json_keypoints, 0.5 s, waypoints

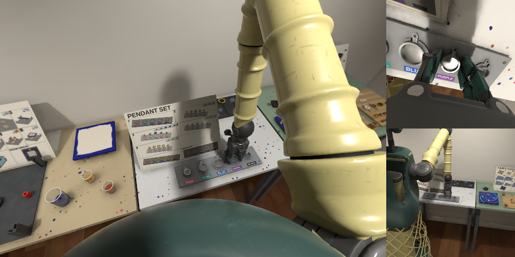R 497 -338 856, -2 -1 -100, 1 -100 1, 48. Base. Head -16 51. Camera 123 -22 1637, 60 -17 -78, -28 -96 0
{"arm": {"points": [499.3, -337.0, 975.9, 497.1, -304.1, 855.6, 497.8, -372.1, 856.3]}, "base": [0.0, 0.0, 0.000], "head": [-0.282, 0.892]}

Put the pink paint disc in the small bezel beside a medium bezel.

{"arm": {"points": [502.5, -338.3, 1001.8, 500.5, -305.4, 881.4, 501.2, -373.5, 882.1]}}
